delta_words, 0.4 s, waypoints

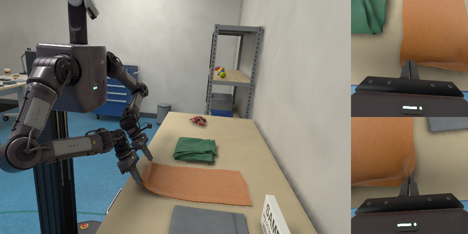R -120 570 898, 47 88 -7, -14 0 -99, 4. L -95 563 1105, 55 83 -8, -14 0 -99, 2. Base. Camera 1417, 2 29 96, 100 -6 0

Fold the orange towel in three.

R right 27 up 18 near 2 tipaway 0 close 4 L right 30 up 19 near 3 tipright 1 open 2 B500500500
